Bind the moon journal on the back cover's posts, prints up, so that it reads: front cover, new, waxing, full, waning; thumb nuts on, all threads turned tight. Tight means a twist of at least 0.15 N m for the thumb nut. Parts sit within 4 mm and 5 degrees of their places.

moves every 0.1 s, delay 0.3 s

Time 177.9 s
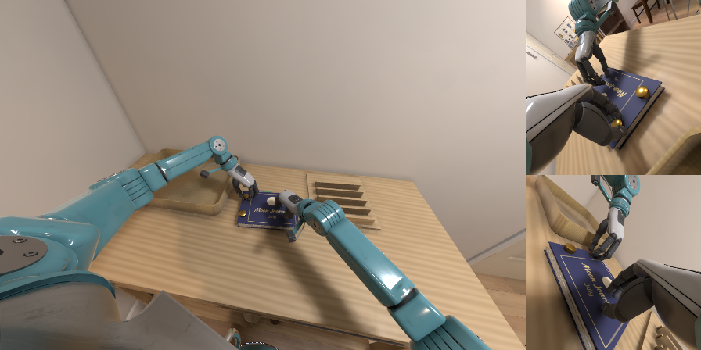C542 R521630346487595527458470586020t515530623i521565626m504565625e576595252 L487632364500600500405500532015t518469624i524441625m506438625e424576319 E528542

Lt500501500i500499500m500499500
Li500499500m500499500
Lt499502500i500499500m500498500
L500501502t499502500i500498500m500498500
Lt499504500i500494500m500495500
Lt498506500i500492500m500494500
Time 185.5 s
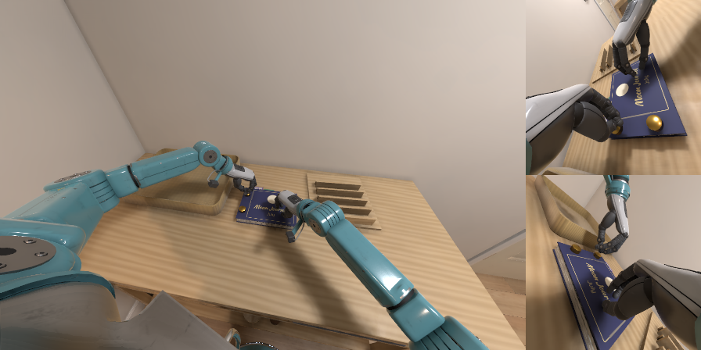C542 R521630346486595528458469585015t516535623i521565626m504565625e576595251 L487626364500600500406500465000t510450618i521456620m508443625e409572313 E528542

Rt498468503 Li501498501m500504499
Rt498467502 Lt502496499i500503499m499505498
Rt498467502 L500504500t503482493i498509497m499510495
Rt498467502 L500508500t504473487i496514494m498514492
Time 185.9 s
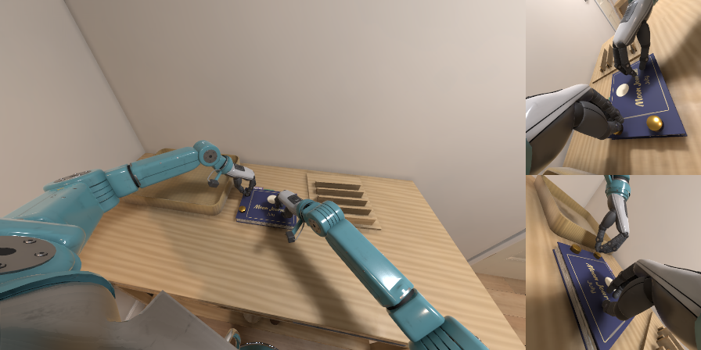C542 R521630346486595528458469585015t516534623i521565626m504565625e576595251 L487626364500600500406500465000t513458624i523449625m507446626e409572313 E528542

Rt498467502 L501505500t503482492i497509496m499509495
Rt498467502 L501496500t501490497i498505498m498505498
L501492501t501499499i500501500m497501500
Rt498467502 Lt501500499i501500500m499500500
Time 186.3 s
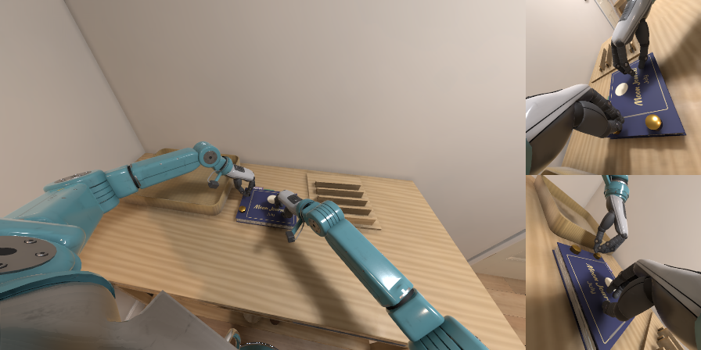C542 R520630346486595528458469585017t515533623i521565626m504565625e576595251 L487627364500600500406500465000t515456623i524451625m508449625e409572312 E528542

hold
hold
hold
hold
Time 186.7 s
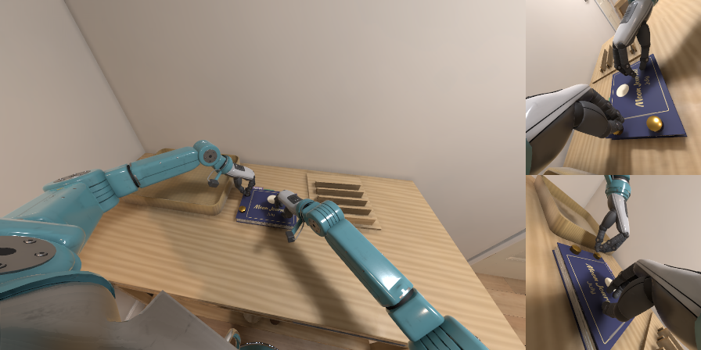C542 R520630346486595528458468585017t515532623i521565626m504565625e576595251 L487625364500600500406500465000t515457624i524449626m506449626e409572312 E528542

Rt498469502 Lt501498500m500501500
Rt499470502 L501500500
hold
Li499502499m500502499
Rt499471502
hold
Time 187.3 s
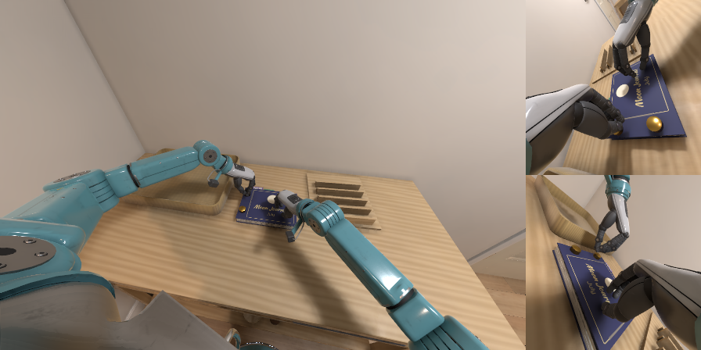C542 R520630346486595528458469585019t515531623i521565626m504565625e576595251 L487625364500600500406500465000t515457623i525450625m506449626e409572312 E528542

Rt499471503 L500501501500497500500i499501500m500501499
L500501503500486500500t501505500i500495501m500495500
Rt499472503 L501501504500476500500t501514501i501486501m500486501
L501500505500472500500t501519500i500483500m500485500
L501500505500472500500t500515500i500486499m500486500
L502501504500471500500i499491500
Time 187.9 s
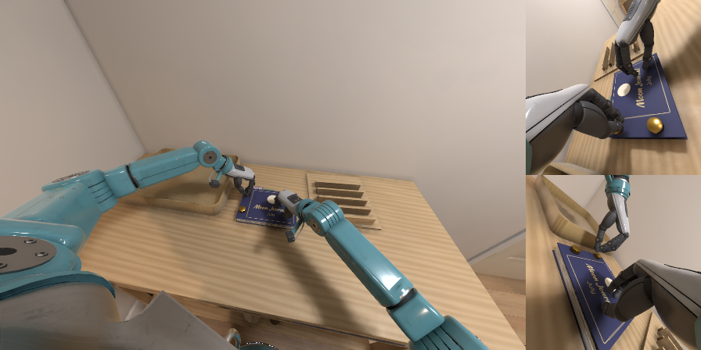C542 R520630346486595528458469585018t515531623i521565626m504565625e576595251 L487625364500600500408500461000t515457624i524449626m506449625e408572312 E528542

Rt499471502 L502501504500471500500t500503500i500496500
L501501505500471500500t499501501i500498500
L501501506500471500500
L502500505500472500500
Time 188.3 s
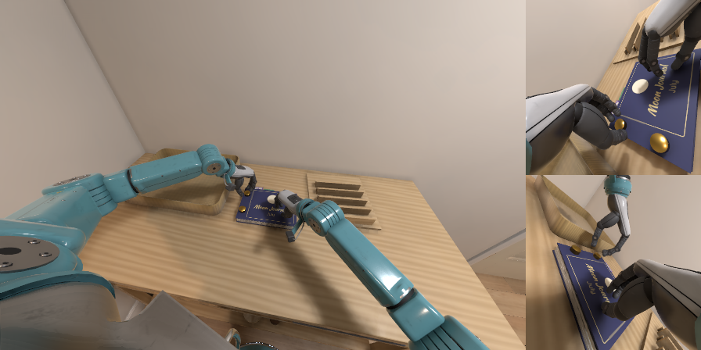C542 R520630346486595528458469585018t515532624i521565626m504565625e576595252 L487625366500600500435500424029t516475624i524432625m506432625e409574311 E528542

Rt498470502 L502500505500472500500
L501501505500472500500
L501501504500475501500
L501501503500485501500
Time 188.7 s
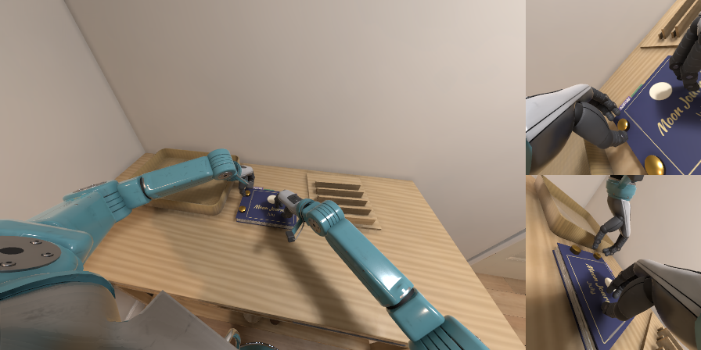C542 R520630346486595528458469585018t515532624i521565626m504565625e576595252 L488625367500600499472500404031t515477625i524430625m506430625e415580312 E528542

hold
L500501501
Rt498469501
L501502500
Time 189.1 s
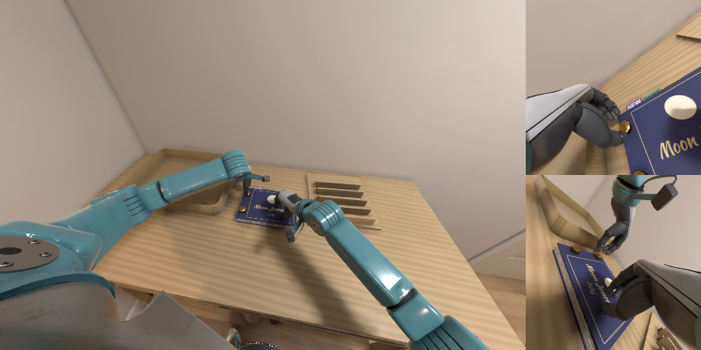C542 R520630346486595528458469585018t515532624i521565626m504565625e576595252 L488625369500600500505500400031t515476625i524430625m506430625e423584313 E528542

L500505501
L500508501500501500500
L500510501
L500510500
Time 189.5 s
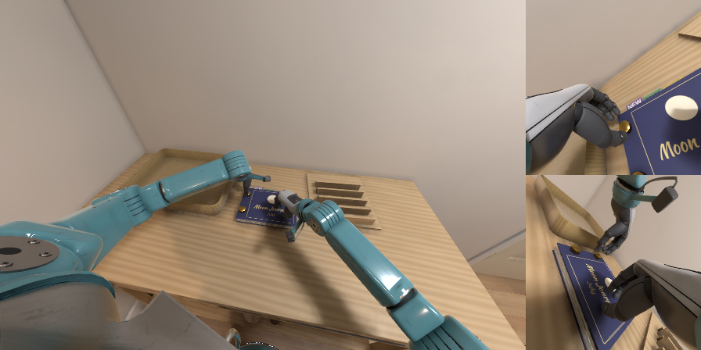C542 R520630346486595528458469585019t515531623i521565626m504565625e576595251 L488626369500600500506500400031t515476625i524430625m506430625e423584313 E528542

L501510501
L501509501
hold
hold
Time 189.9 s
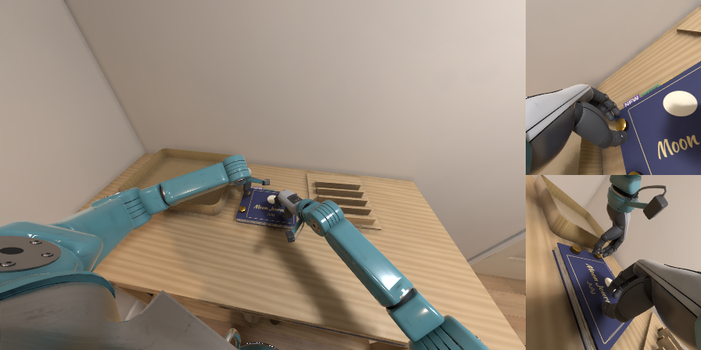C542 R520630346486595528458469585019t515531623i521565626m504565625e576595251 L488629369500600500505500400031t515476625i524430625m506430625e423585312 E528542

Rt498470502
hold
Rt499471502 Lt500495500i500504500m500504500
Rt499471503 L501501501501501500500t500494500i500505500m500505500
Rt499472503 Lt500494500i500505500m500505500
Lt500494500i500505500m500505500
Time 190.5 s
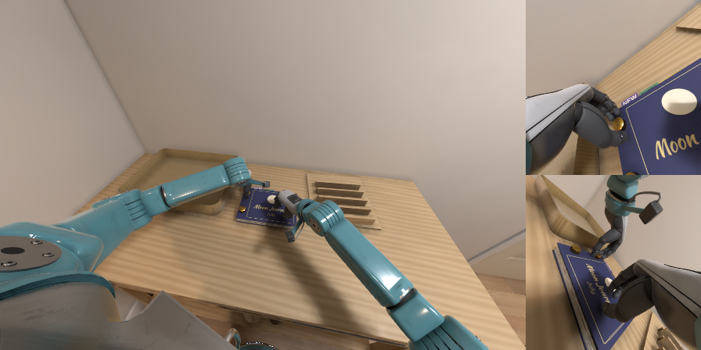C542 R520630346486595528458469585019t515531623i521565626m504565625e576595252 L488631369500600500505500400031t515476625i524430625m506430625e423586312 E528542

Lt500500499i500505500m500505500
L501500501499501500500i500505500m500501500
Lt500495499i499501500m500502499
L501501501500502500500t502481495i498506498m500507497
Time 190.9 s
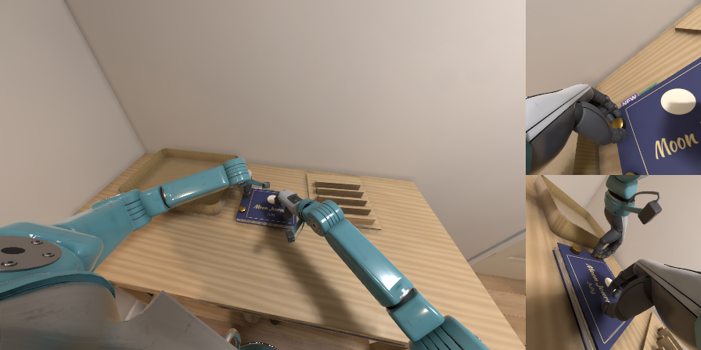C542 R520630346486595528458469585018t515532623i521565626m504565625e576595252 L488631369500600501504501400020t515471625i524436625m506436626e423586312 E528542

L500501500500506500500t503469489i498512495m499513494
Rt499471502 L500501501500517500500t504469488i498513494m499514493
L500501501500528500500t503471489i498514495e479484500
L500500501500533500500t502469487i497514495m500515493
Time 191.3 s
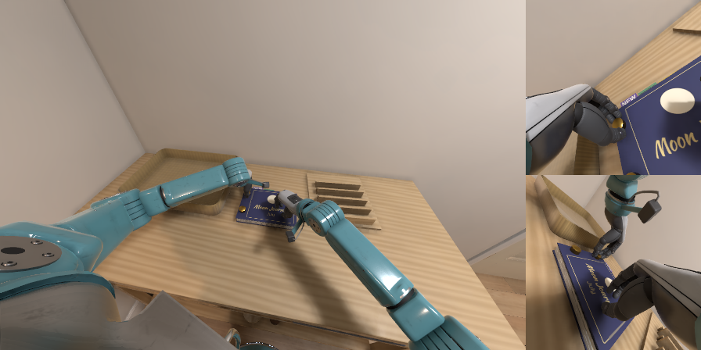C542 R520630346486595528458469585018t515532623i521565626m504565625e576595252 L488631369500600500501500400018t515470624i524438626m506437626e423586312 E528542

Rt499470502 L501500501500529500500t500468486i497516494
L501500501500517500500
Lt495469486i497518493
L502500501
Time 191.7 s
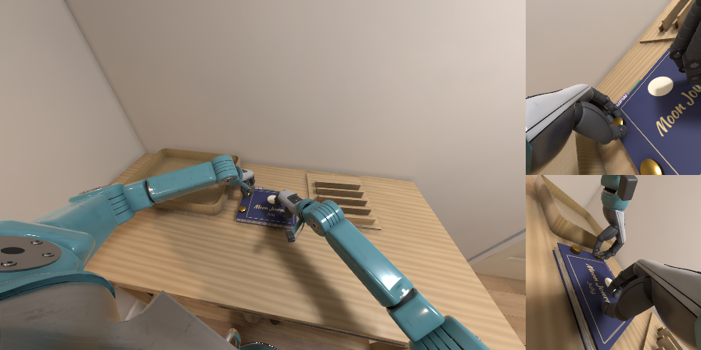C542 R520630346486595528458469585018t515532623i521565626m504565625e576595252 L488631369500600500468500405015t520468624i524437625m505438625e415581311 E528542

Lt493469486
Rt498470502
Lt492469486
hold
Rt498469502 Lt490469486
hold
Lt493478492i499513496m501509496
Lt498493498i500504499m500503499
L502500501500501500500t500501500i500499500m500499500
Lt500501500i499498500m500498500
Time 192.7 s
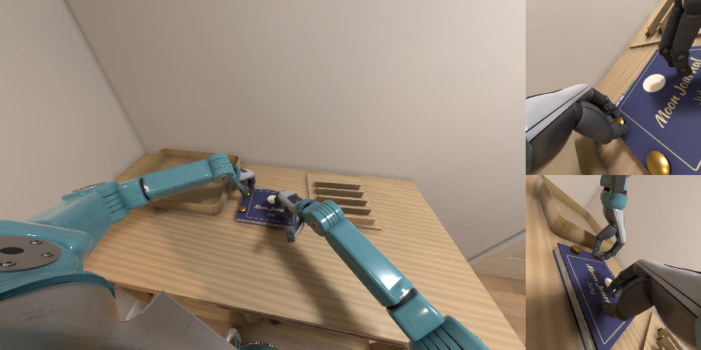C542 R520630346486595528458469585019t515531624i521565626m504565625e576595252 L488631369499600500455500411015t522468624i524437625m505439625e413579311 E528542

Lt500501500i499498500m500498500
Rt498469501 Lt500502500i500497500m500498500
Lt498507500i500494500m500494500
Lt495507500i501496500m501492500
Lt494505500m502495500
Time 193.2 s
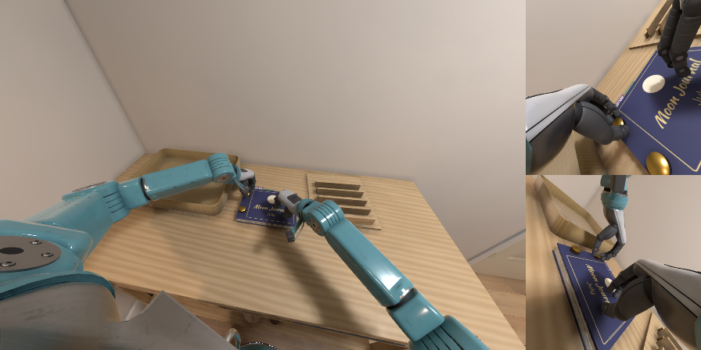C542 R520630346486595528458469585019t515531624i521565626m504565625e576595252 L488631369499600501454500411020t522470625i523435625m504437625e413579311 E528542

Lt495501500
hold
hold
R504503496 L500492500t499503500i500497500m500497500
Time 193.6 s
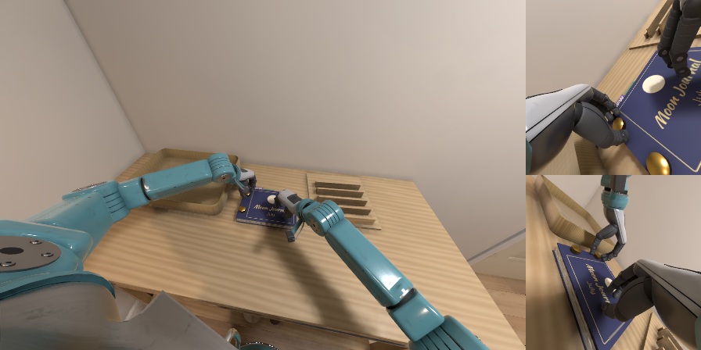C542 R520630346486595528458469585019t515531623i521565626m504565625e576595252 L488631369500600501454500411032t517477625i524430625m506430625e413579311 E528542

R505487496 L500482500t499505500i500495500m500495500
R507474496t499475501 L500475501500499500500
R508464496t500501501 L499472500499499500500
R514462493t502521500 L496469499497497500500
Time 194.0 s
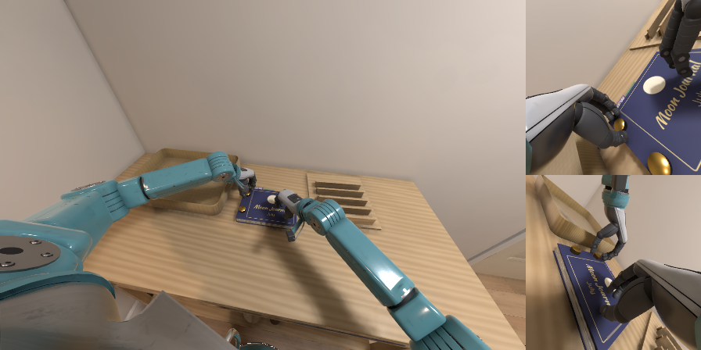C542 R521628345487596526458471586032t514518625i521565626m504565625e576595251 L488628369500600501454500411034t516477625i524429626m506429625e413578311 E528542

R520461490t502525499 L492469498495494501500
R527461487t501519498 L488470497493491502500
R528464486 L484472496491488503500
R519478490 L480474495489486504500
